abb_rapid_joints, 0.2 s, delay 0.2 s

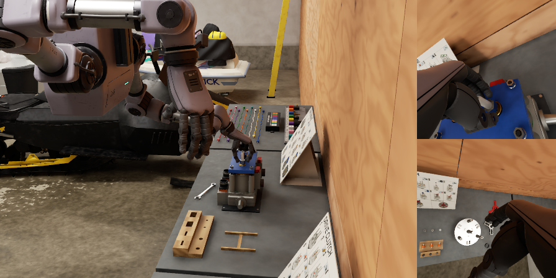R joints 1 118 97 -71 82 -137, 377 -456 1452, -40 23 -89, 71 -54 -46, 96, tips 15 -12 123, 26 105 124, 5 106 125, -16 106 122, -40 102 103. L joints -17 41 97 18 -46 37, 402 524 1002, 0 0 -100, -93 -36 0, 28, tips 15 -26 124, 22 -68 125, 5 -69 125, -11 -40 66, -27 -38 60. Torso joints 698. Base. Camera 574 -1330 1753, -16 93 -33, 99 16 -2
T_ROB_R: MoveAbsJ [0.7,118.3,97.2,-70.6,82.0,-137.3], vmax, fine, tool0;
T_ROB_R: g_MoveTo 96.0;
T_ROB_R: Set_thumb [15.1,-12.1,123.1];
T_ROB_R: Set_index [25.9,105.4,124.4];
T_ROB_R: Set_middle [5.0,106.3,125.3];
T_ROB_R: Set_ring [-16.1,106.2,121.7];
T_ROB_R: Set_little [-39.7,102.0,103.2];
T_ROB_L: MoveAbsJ [-17.2,40.6,96.9,18.1,-46.1,36.5], vmax, fine, tool0;
T_ROB_L: g_MoveTo 27.5;
T_ROB_L: Set_thumb [14.7,-25.5,124.2];
T_ROB_L: Set_index [22.3,-67.5,125.0];
T_ROB_L: Set_middle [5.0,-68.5,125.0];
T_ROB_L: Set_ring [-11.3,-39.8,65.9];
T_ROB_L: Set_little [-27.1,-37.9,59.5];
Set_torso [697.6];
Set_base [0.0,0.0,0.0];

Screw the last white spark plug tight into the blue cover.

T_ROB_R: Set_thumb [15.0,-12.0,123.1];
T_ROB_L: MoveAbsJ [-16.6,39.2,96.5,15.2,-47.3,39.6], vmax, fine, tool0;
T_ROB_L: g_MoveTo 15.1;
T_ROB_L: Set_thumb [14.7,-32.4,124.2];
T_ROB_L: Set_index [22.1,-62.3,124.8];
T_ROB_L: Set_middle [5.0,-61.8,125.0];
T_ROB_L: Set_ring [-11.3,-39.7,66.0];
T_ROB_L: Set_little [-27.4,-37.8,59.6];
